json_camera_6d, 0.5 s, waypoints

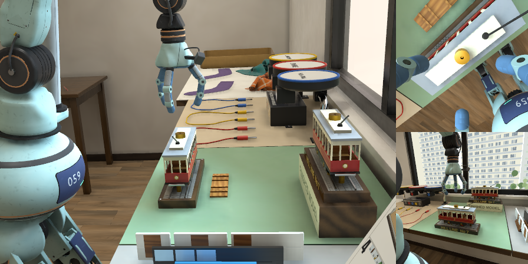R -50 -74 1096, 6 95 29, -97 12 -20, 81, tips 0 -48 147, 42 24 146, -42 25 147. Base. Camera 478, -6 -95 -30
{"arm": {"position": [-0.050, -0.074, 1.096], "rotation": [0.223, 0.275, -0.935, -0.973, 0.121, -0.196], "gripper": 0.081, "thumb": [0.000, -0.048, 0.147], "index": [0.042, 0.024, 0.146], "middle": [-0.042, 0.025, 0.147]}, "base": [0.000, 0.000, 0.000]}

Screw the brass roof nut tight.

{"arm": {"position": [-0.052, -0.111, 1.084], "rotation": [0.223, 0.277, -0.935, -0.973, 0.117, -0.198], "gripper": 0.084, "thumb": [0.000, -0.050, 0.147], "index": [0.043, 0.025, 0.146], "middle": [-0.043, 0.025, 0.147]}, "base": [0.000, 0.000, 0.000]}
